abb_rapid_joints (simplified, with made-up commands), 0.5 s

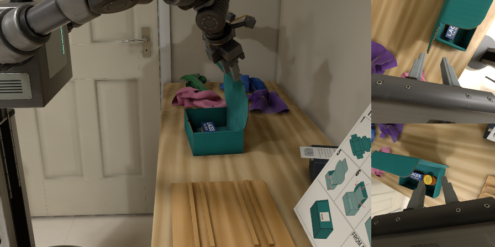R joints 118 33 -114 92 -43 20 -46, 644 -147 275, 31 49 -82, 49 -82 -30, 34. L joints 119 23 -129 71 -54 43 -110, 655 222 240, 6 -30 -95, -97 -23 1, 34. Torso joints 690. Base. Camera 483 -1281 538, 3 94 -34, 100 -3 -1
T_ROB_R: MoveAbsJ [118.3,32.8,-114.4,92.0,-43.0,19.8,-45.8], v10, fine, tool0;
T_ROB_R: g_MoveTo 33.6;
T_ROB_L: MoveAbsJ [119.5,22.6,-129.0,70.9,-53.9,42.7,-110.1], v10, fine, tool0;
T_ROB_L: g_MoveTo 33.8;
Set_torso [690.3];
Set_base [0.0,0.0,0.0];

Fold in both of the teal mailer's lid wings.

T_ROB_R: MoveAbsJ [118.4,18.4,-128.1,69.4,-40.5,44.5,-87.2], v200, fine, tool0;
T_ROB_L: MoveAbsJ [117.4,17.4,-132.3,59.8,-55.9,51.1,-124.6], v100, fine, tool0;
Set_base [0.1,0.0,0.0];
